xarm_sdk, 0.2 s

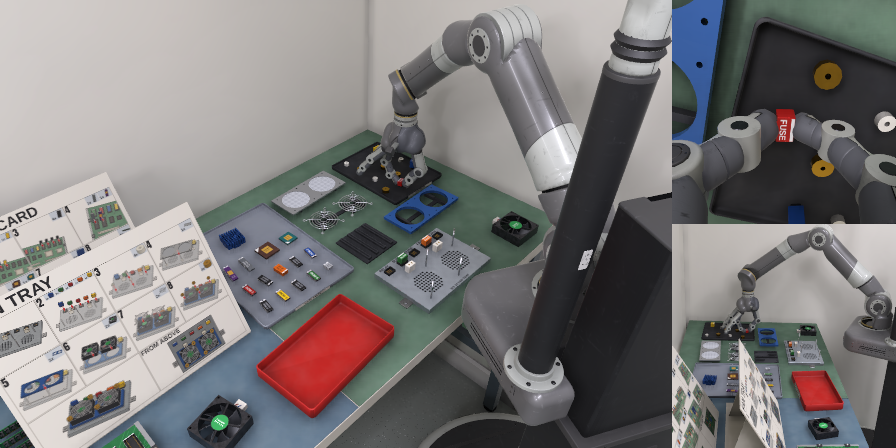R 669 90 40, 0 0 -100, 74 68 0, 6, tips 0 -15 175, 30 114 165, 0 14 178, -30 114 165. Base. Camera -482 576 885, 75 -19 -63, -27 -96 -3
arm.set_servo_cartesian([668.6, 89.9, 39.6, 179.9, -0.2, 132.5])
arm.set_gripper_position(34)
arm.move_thumb(0.0, -15.3, 174.9)
arm.move_index(30.3, 114.0, 165.3)
arm.move_middle(0.0, 14.0, 177.6)
arm.move_ring(-30.3, 114.0, 165.3)
base.move(0.0, 0.0, 0.0)

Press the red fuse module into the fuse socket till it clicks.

arm.set_servo_cartesian([654.2, 93.9, 56.7, 179.9, -0.2, 131.7])
arm.set_gripper_position(0)
arm.move_thumb(0.0, 8.0, 163.1)
arm.move_index(30.3, 105.9, 170.3)
arm.move_middle(0.0, -23.9, 155.7)
arm.move_ring(-30.3, 105.9, 170.3)
